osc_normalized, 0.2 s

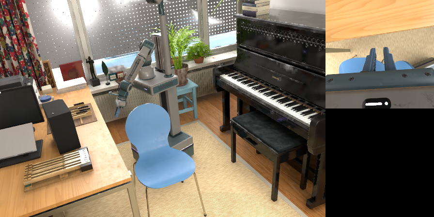R 577 349 138, 43 -16 -89, -33 -94 0, 15. Base. Camera 1335 2059 1039, -51 -74 -44, -79 61 -12

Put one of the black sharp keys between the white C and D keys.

[0.075, -0.302, 0.051, 0.000, -0.001, 0.080, 0.72, 0.000, 0.000, 0.000]
